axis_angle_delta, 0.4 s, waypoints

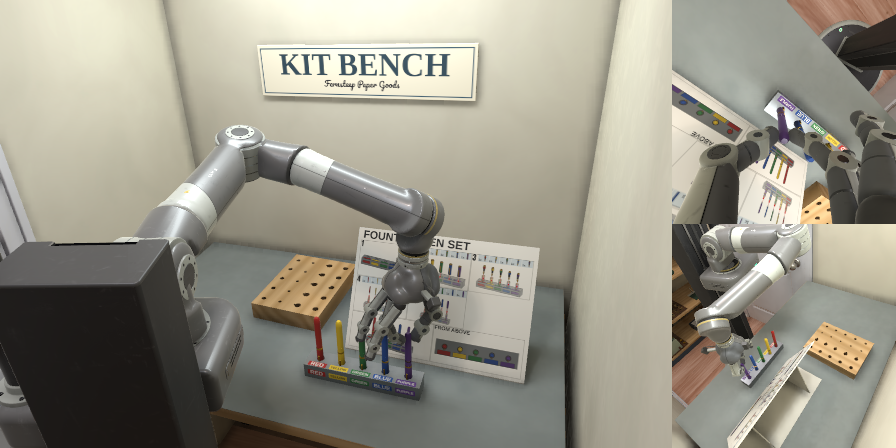R 286 -402 154, -2 6 -100, -36 93 6, 10, tips 0 -18 175, 30 95 176, 0 15 178, -30 94 176. Base. Camera -603 -365 875, 89 10 -45, 8 -100 -6

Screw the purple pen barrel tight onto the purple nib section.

position: 0.0 0.1 0.8; rotation: 0.00 0.00 1.00 13.2; gripper: 2.1; thumb: 0.0 -0.6 0.0; index: 0.0 0.9 -0.4; middle: 0.0 0.6 0.0; ring: 0.0 0.9 -0.4
base: 0.0 0.0 0.0
